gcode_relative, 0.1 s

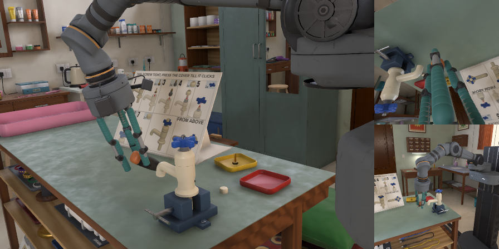R 684 48 102, -4 -28 -96, 93 34 -14, 38. Base. Camera 24 435 365, 75 -62 -24, -65 -76 -6

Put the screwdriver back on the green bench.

G91 G1 X0.3 Y5.6 Z-14.8 A3.7 B-0.5 C0.1 S29.6
